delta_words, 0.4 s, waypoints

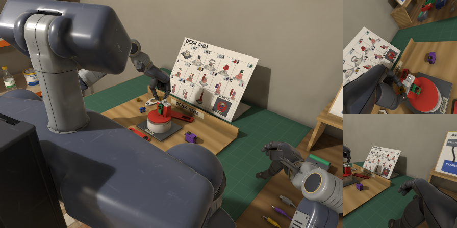R 279 507 535, -35 80 49, 44 -33 84, 68, tips 15 5 124, 24 89 125, 6 88 125, -10 40 66, -22 39 59. L -31 512 913, -2 100 0, -98 -2 -21, 4, tips 16 -35 124, 15 -64 125, 7 -45 64, -10 -42 57, -22 -41 51. Base. Camera 657, 2 55 84, 100 -3 0

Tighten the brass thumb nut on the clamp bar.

R right 0 open 1t499499500i500500500m500500500r500500500l500500499 L down 1 ccw 21 open 2t500501500i500498500m500500500r500500500l500500501 B500500500
